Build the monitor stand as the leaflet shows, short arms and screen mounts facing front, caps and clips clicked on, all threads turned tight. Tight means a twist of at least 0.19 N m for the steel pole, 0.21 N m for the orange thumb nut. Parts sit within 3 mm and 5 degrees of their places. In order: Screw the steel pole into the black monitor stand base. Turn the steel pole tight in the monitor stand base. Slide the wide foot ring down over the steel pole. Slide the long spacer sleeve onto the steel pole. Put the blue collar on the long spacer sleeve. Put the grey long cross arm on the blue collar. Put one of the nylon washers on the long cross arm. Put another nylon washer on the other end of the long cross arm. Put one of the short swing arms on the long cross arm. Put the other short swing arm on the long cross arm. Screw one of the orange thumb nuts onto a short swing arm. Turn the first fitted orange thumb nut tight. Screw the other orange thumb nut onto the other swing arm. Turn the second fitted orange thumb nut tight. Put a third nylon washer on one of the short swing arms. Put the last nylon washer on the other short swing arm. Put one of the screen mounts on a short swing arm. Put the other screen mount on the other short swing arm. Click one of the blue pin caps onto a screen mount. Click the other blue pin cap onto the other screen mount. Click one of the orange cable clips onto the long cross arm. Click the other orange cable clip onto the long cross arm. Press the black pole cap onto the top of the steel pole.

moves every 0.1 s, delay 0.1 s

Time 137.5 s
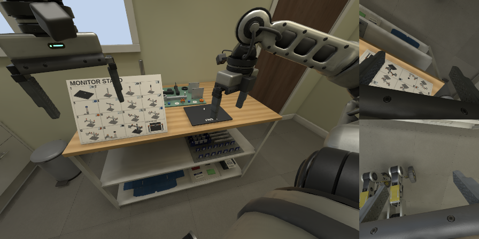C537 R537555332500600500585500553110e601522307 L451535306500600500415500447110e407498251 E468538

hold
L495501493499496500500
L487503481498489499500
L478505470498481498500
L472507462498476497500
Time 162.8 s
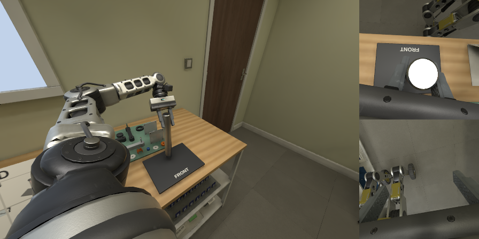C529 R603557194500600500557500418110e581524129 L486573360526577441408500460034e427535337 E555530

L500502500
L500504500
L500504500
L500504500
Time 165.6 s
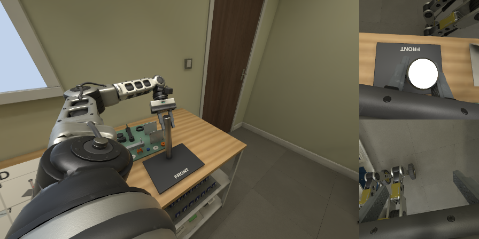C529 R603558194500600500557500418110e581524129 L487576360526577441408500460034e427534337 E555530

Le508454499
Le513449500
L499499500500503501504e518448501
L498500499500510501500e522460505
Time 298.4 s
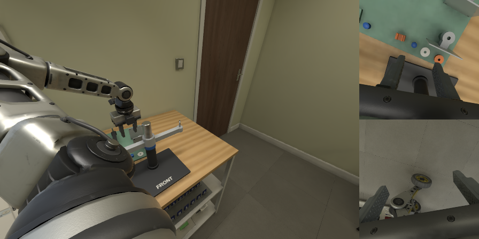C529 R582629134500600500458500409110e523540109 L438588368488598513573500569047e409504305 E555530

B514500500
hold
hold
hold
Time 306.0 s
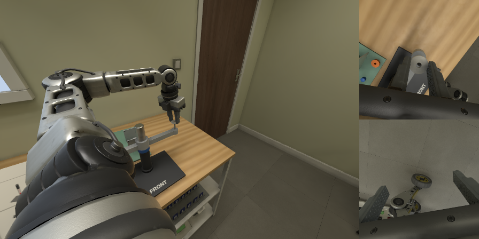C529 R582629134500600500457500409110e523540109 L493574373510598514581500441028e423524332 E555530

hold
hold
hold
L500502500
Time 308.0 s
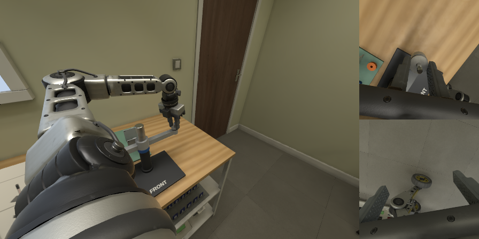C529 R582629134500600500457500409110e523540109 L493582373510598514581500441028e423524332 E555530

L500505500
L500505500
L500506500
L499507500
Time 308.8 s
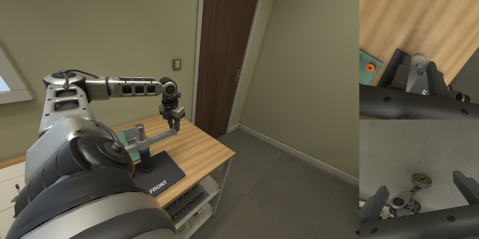C529 R582629134500600500457500409110e523540109 L493584373510598514581500441028e423524332 E555530

hold
hold
L499500500500500500520
hold
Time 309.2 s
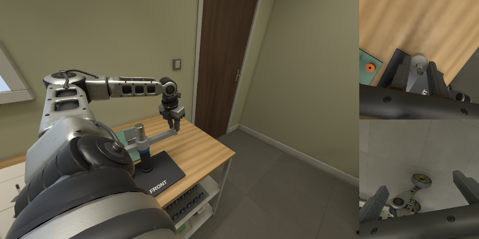C529 R582629134500600500457500409110e523540109 L493584373510598514581500441043e423524332 E555530

hold
hold
hold
hold
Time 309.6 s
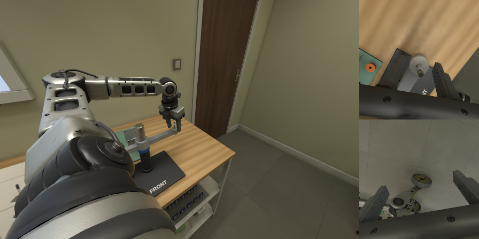C529 R582629134500600500457500409110e523540109 L493584373510598514581500441048e423524332 E555530

hold
L500490500
L500476500
L495466501499493500500
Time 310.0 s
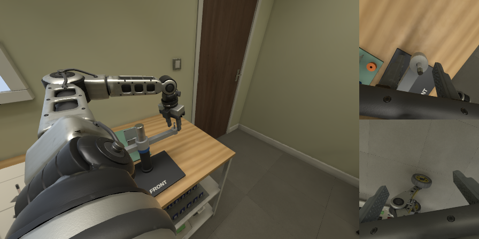C529 R582629134500600500457500409110e523540109 L493581373510598514581500441048e423524332 E555530

L487463503499484501500
L479473504499476501500
L474488505499469501500
L471499505498466500500
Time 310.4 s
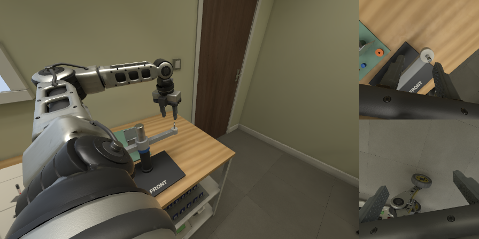C529 R582629134500600500457500409110e523540109 L484568374504599515596500472048e420519329 E555530

L471505505498466500500
L471508505499465500500
L471511505499465501500
L471512505499465500500
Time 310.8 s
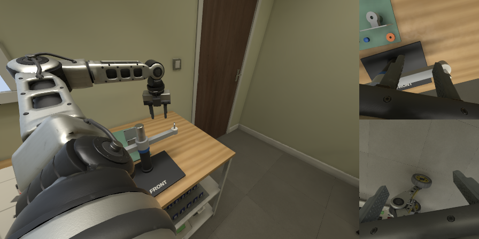C529 R582629134500600500457500409110e523540109 L473571376498599514598500518048e418515325 E555530

L472512505499466500500
L472512505499466500500
L472513504499465499500
L472512504499465499500
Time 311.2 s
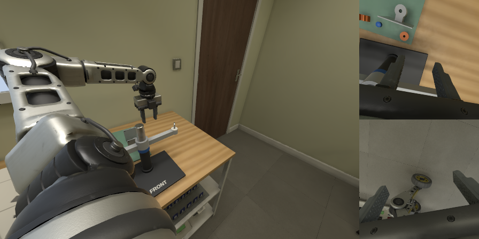C529 R582629134500600500457500409110e523540109 L459577379492599508570500571048e416511321 E555530

L472512504499466499500
L472512505499466499500
L472512504499465499500
L473513504500465499500
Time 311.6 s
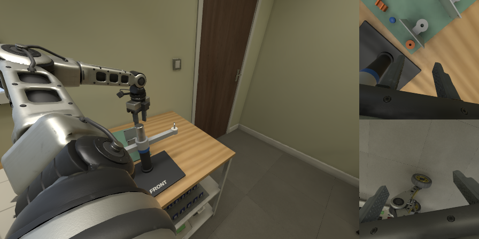C529 R582629134500600500457500409110e523540109 L448582381491600503531500595048e416510320 E555530

L473513504500466499500
L473512505500466499500
L473512505500465499500
L473513505501465499500
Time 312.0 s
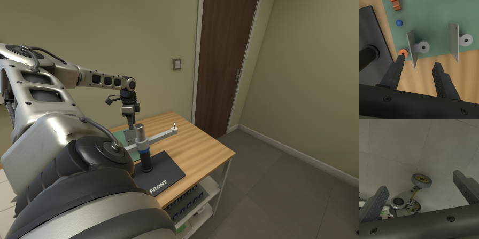C529 R582629134500600500457500409110e523540109 L434588383494600497471501596048e415510320 E555530

L473513505501466500500
L473512505501466499500
L473512505501466499500
L473512505501466499500
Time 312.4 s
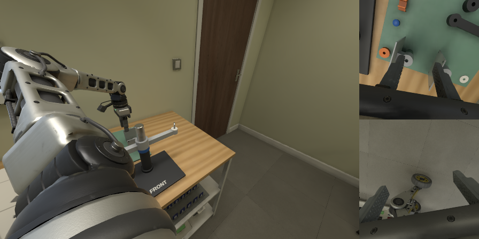C529 R582629134500600500457500409110e523540109 L424593385496600496431500573048e415512320 E555530

L474512505501465500500
L474512506501465500500
L473512506501466500500
L473514506502466500500
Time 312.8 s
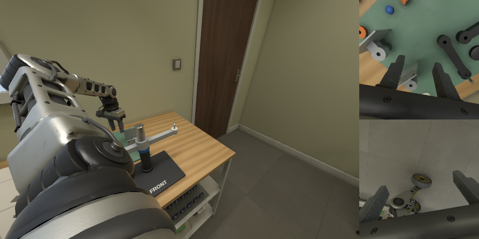C529 R582629134500600500457500409110e523540109 L410599388500600496402500521048e416516323 E555530

L473515506502466500500
L473520506502466501500
L473526505501467501500
L477527504501472501500
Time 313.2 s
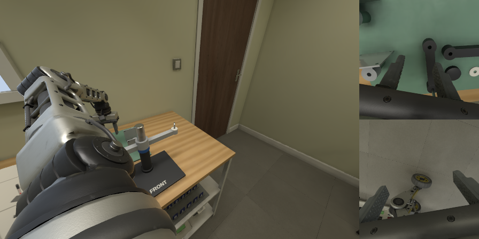C529 R582629134500600500457500409110e523540109 L398608390500600499405500469048e418524328 E555530

L483523504501478501500
L490514502501487501500
L496505501
hold
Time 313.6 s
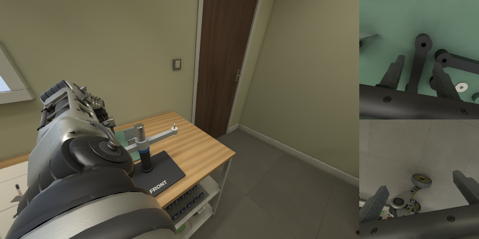C529 R582629134500600500457500409110e523540109 L393615391500600500414500449048e420530331 E555530

L500500500500500500500
hold
L500500500500500500484
L500507500
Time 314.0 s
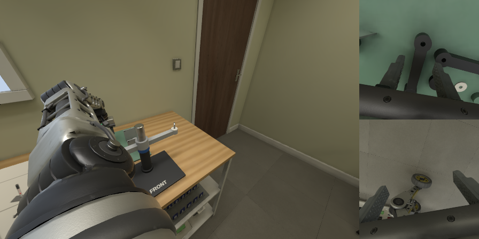C529 R582629134500600500457500409110e523540109 L393615391500600500414500449039e420531331 E555530

L499516500
L500520501
L500518501
L499515500
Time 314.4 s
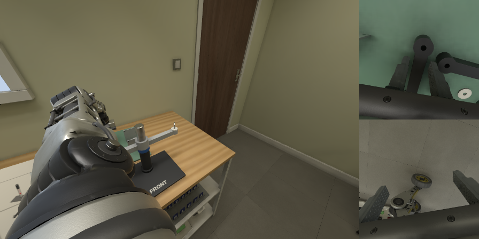C529 R582629134500600500457500409110e523540109 L393622391500600500414500449032e423536334 E555530

L499512500
L500508500
hold
hold
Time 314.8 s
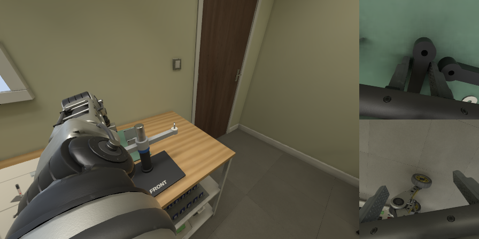C529 R582629134500600500457500409110e523540109 L393626391500600500414500449032e425539335 E555530

L500500500500500500468
L500500500
hold
hold
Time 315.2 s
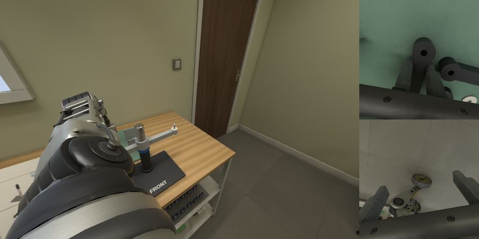C529 R582629134500600500457500409110e523540109 L393626391500600500414500449021e425539335 E555530

hold
hold
hold
L501489499
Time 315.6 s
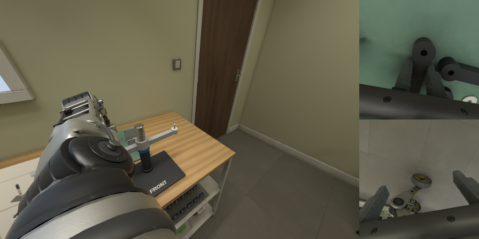C529 R582629134500600500457500409110e523540109 L393626391500600500414500449021e425539335 E555530

L502475499500502500500
L507462497500508500500
L517454494500516500500
L526452492500525500500
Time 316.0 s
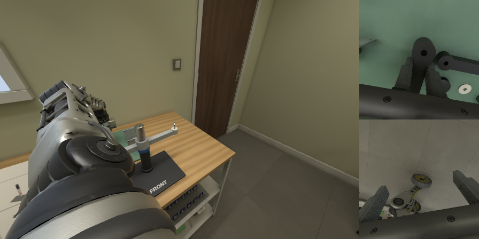C529 R582629134500600500457500409110e523540109 L397611390500600500408499460021e417526328 E555530

L532455490500531500500
L536464490500533500500
L538473489500535499500
L538481488499536499500
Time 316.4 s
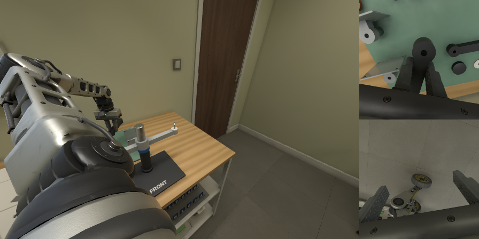C529 R582629134500600500457500409110e523540109 L412595385499600500400499510021e413512318 E555530

L538485488499535500500e499486490
L538486488500535500500e500488492
L538487488500535499500
L538487488499535499500
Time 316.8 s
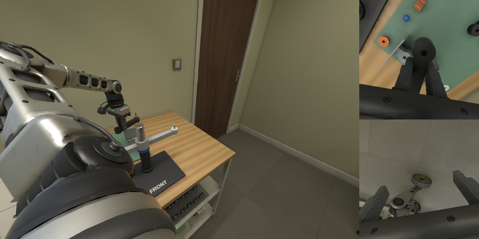C529 R582629134500600500457500409110e523540109 L429588380499600500420499560021e413507314 E555530

L537486488499535499500
L538486488500535499500
L538486488500536499500
L538487488500536500500
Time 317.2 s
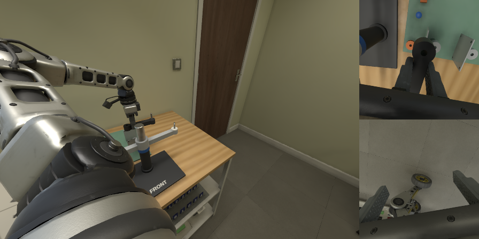C529 R582629134500600500457500409110e523540109 L446582374499600500464500593021e412507314 E555530

L538487489500535500500
L538487488499535499500
L538487488499535499500
L537486488500535499500
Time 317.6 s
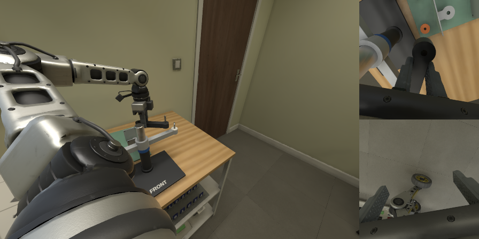C529 R582629134500600500457500409110e523540109 L462576369499600500518500598021e414510317 E555530

L537486488500535499500
L538487488499535500500
L537488489499534500500
L531489491500529499500
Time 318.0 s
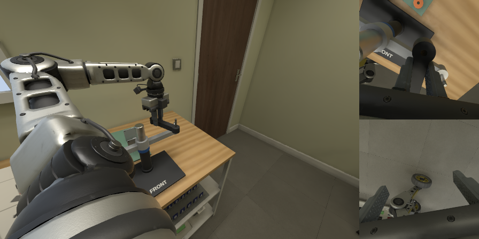C529 R582629134500600500457500409110e523540109 L479570364499600500566501575021e418517326 E555530

L524491492500522499500
L514494495500513500500
L505498498499505500500
hold
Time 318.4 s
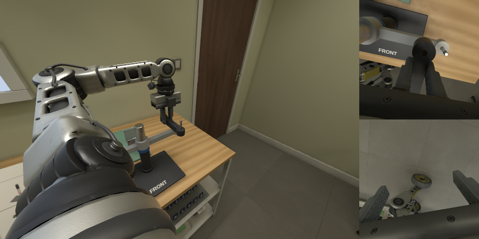C529 R582629134500600500457500409110e523540109 L486568361499600500581501558021e421522330 E555530

L500500500
hold
B506500500
B520500501
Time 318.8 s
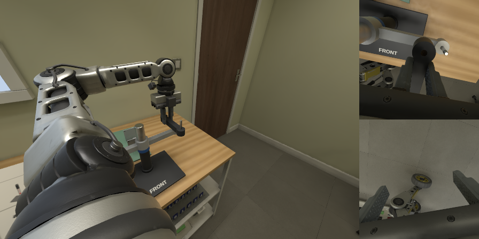C529 R582629134500600500457500410110e523540110 L486568362499600500581501558021e422522331 E555530

B535500501
B544500501
B544500502
B534500502
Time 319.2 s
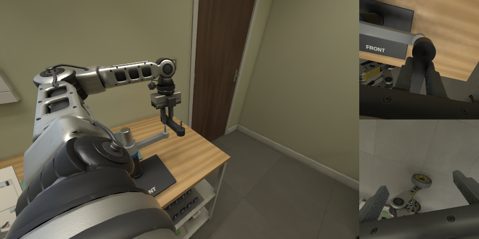C529 R582629134500600500458500409110e523540109 L486568361499600500581501559021e421522330 E555530

B518500501
hold
hold
hold
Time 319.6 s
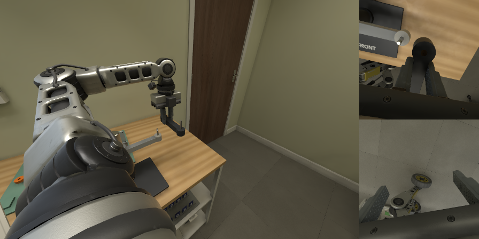C529 R582629134500600500458500409110e523540110 L486568361499600500581501559021e422522331 E555530

hold
hold
hold
L494500493
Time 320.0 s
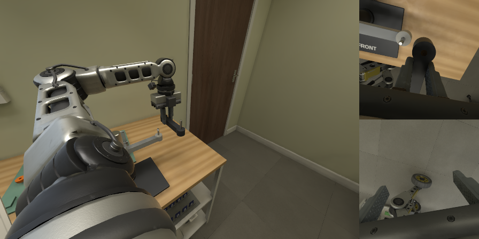C529 R582629134500600500457500409110e523540109 L486568361499600500581501559021e422522331 E555530

L489501486500499500500
L487502484
L488503486
L492505490
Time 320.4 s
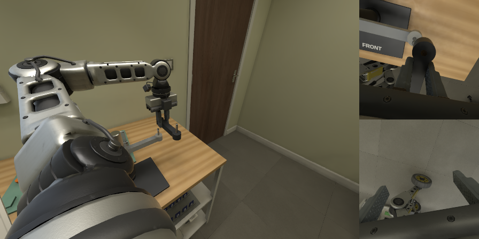C529 R582629134500600500457500409110e523540109 L480569355499600500581501559021e416515323 E555530

L496506494
L498507498
L499507500
hold
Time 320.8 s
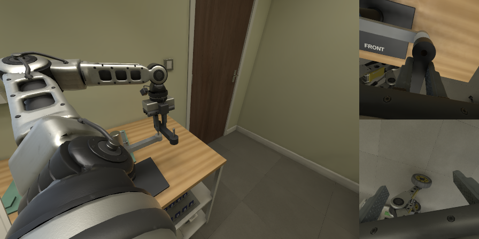C529 R582629134500600500457500409110e523540109 L479573354499600500580501559021e415514322 E555530

L500501500
hold
hold
hold
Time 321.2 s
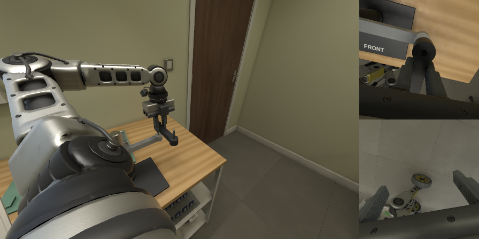C529 R582629134500600500457500409110e523540109 L479573354499600500580501559021e415514322 E555530

hold
L500499500500499499500
L500501500
L500504499
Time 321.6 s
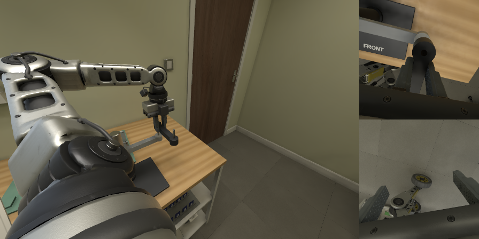C529 R582629134500600500457500409110e523540109 L479573354500600500580500560021e415514321 E555530

L500505500
L500505500
L500505500
L500505500
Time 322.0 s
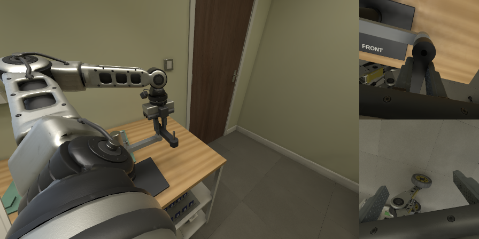C529 R582629134500600500457500409110e523540109 L479576354500600500580500560021e415514321 E555530

L500505500
L501505500
L500505499
L500505499
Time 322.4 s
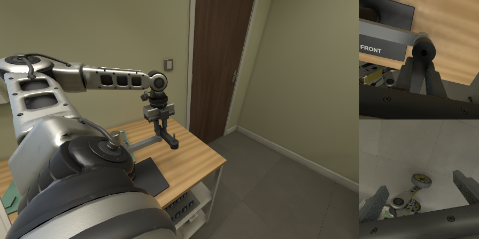C529 R582629134500600500457500409110e523540109 L479578354500600500580500560021e415514322 E555530

L500505500
L500505500
L500505500
L500505500
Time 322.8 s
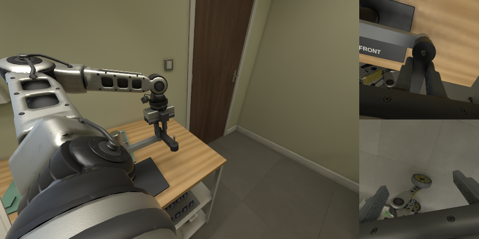C529 R582629134500600500457500409110e523540109 L479581354500600500580500560021e416515322 E555530

L500505500
L500505500
L500505500
L500505500
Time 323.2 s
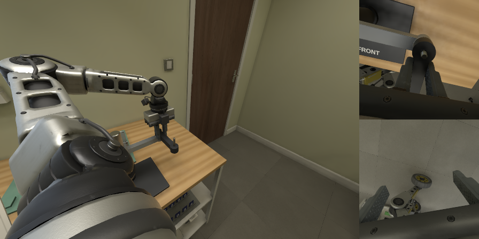C529 R582629134500600500457500409110e523540109 L479583354500600500580500560021e416515323 E555530

L500505499
L500506499
L500500500
L500500500499500499500
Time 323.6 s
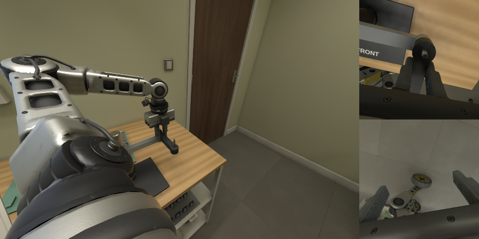C529 R582629134500600500457500409110e523540110 L479583354499600500580500560021e416515323 E555530

L500500500
hold
hold
hold
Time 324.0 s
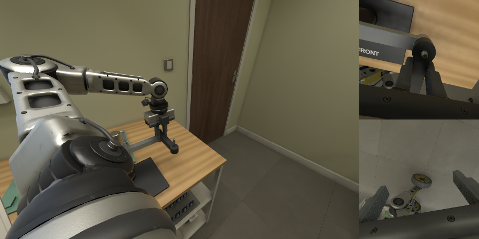C529 R582629134500600500458500409110e523540109 L479583354500600500580500560021e416515323 E555530

L500501499500500500517
hold
hold
hold
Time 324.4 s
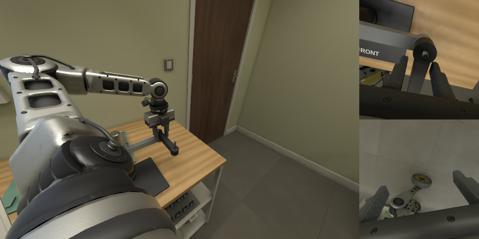C529 R582629134500600500457500409110e523540109 L479583354500600501580500560038e416515323 E555530

hold
hold
L500498500
L500488500
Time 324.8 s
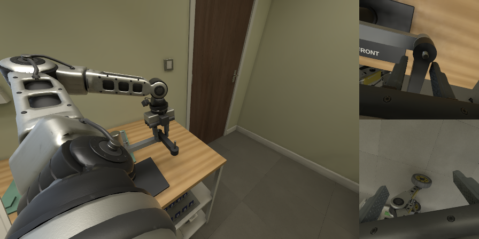C529 R582629134500600500457500409110e523540109 L479583354500600500580500560038e416515322 E555530

L500477500
L500466500
L500459500
L500458500
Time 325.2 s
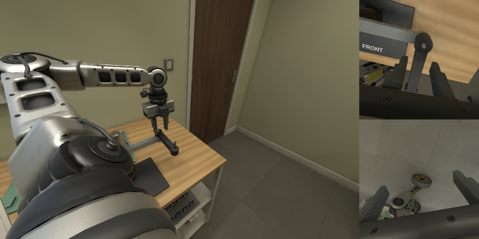C529 R582629134500600500457500409110e523540109 L479569354500600501580500560038e415514321 E555530

L500460500
L500468500
L500477500
L500488500
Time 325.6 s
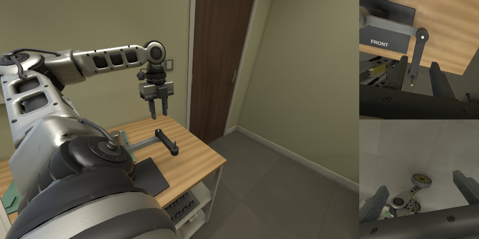C529 R582629134500600500457500409110e523540109 L479554354500600501580500560038e416513322 E555530

hold
hold
B499500500
B492500499
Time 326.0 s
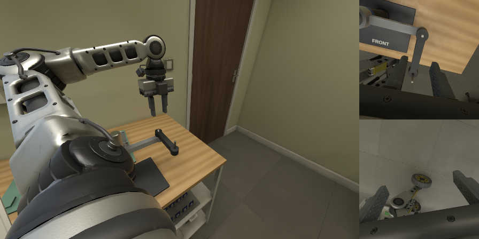C529 R582629134500600500457500409110e523540109 L479554354500600501580500560038e416513322 E555530

B482500497
B478500497
B485500498
hold
